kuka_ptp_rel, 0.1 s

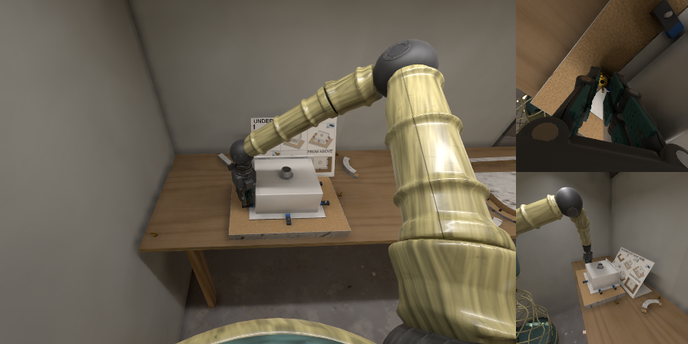R joints 115 32 40 105 -76 -51 -131, 722 -175 936, 0 -1 -100, 17 -98 1, 17. Torso joints 753. Base. Head -19 41. Camera 130 -28 1609, 71 -24 -66, -32 -95 0

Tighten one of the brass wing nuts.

PTP_REL {A1 -1.71, A2 1.47, A3 2.59, A4 0.02, A5 -1.83, A6 -2.04, A7 -5.68}
SET_torso({t1 -2.5})
